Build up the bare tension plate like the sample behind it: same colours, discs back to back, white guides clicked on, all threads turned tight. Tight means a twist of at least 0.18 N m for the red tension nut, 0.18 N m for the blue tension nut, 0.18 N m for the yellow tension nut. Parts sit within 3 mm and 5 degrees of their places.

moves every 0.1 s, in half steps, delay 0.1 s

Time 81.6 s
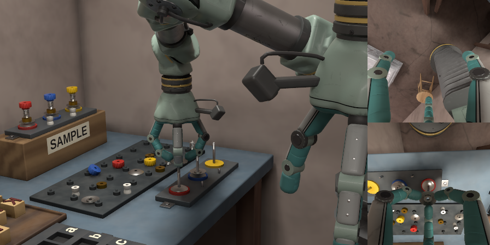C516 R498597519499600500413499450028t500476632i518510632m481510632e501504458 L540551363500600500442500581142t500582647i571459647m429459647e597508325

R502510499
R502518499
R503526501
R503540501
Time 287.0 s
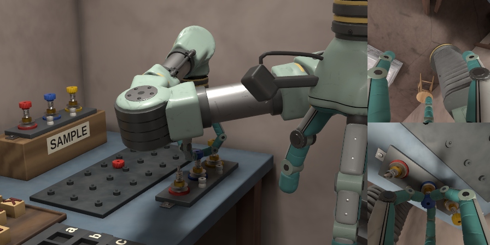C516 R508601538501600500537500593020t500482631i516502631m486514632e488560474 L540551363500600500442500581142t500582647i571459647m429459647e597508325

hold
Rt500511493i482501490m511479487
Rt500504498i494500498m505494497
Rt500499500i501500500m500500501
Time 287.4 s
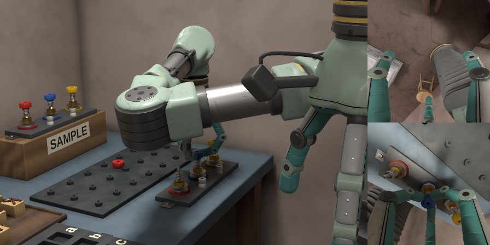C516 R508601538501600500538500593020t500482631i516502631m487514632e488560474 L540551363500600500442500581142t500582647i571459647m429459647e597508325

Rt500498500i501502500m498500500
Rt500497500i501503500m496500500
Rt500496500i501503499m495500499
Rt500496500i504506500m494500500
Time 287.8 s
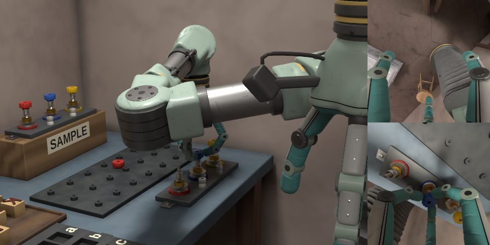C516 R509601538501600500539500592027t500479632i521503632m485516632e488560474 L540551363500600500442500581142t500582647i571459647m429459647e597508325

Ri503509500m495498500
Rt500499501i502509501
Ri499505501m498498501
R502494499m499499500
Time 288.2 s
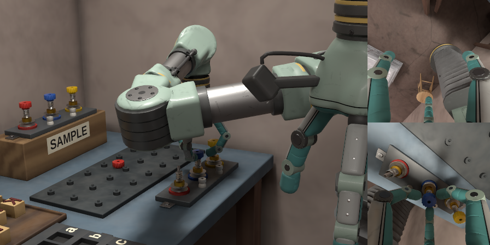C516 R509601538501600500539500592035t500475633i523513633m479514632e488560474 L540551363500600500442500581142t500582647i571459647m429459647e597508325

R502484499501496502500i499500500
R498470501501486502500m500499500
R483454507500456500500
R465446515500426500500e495422496
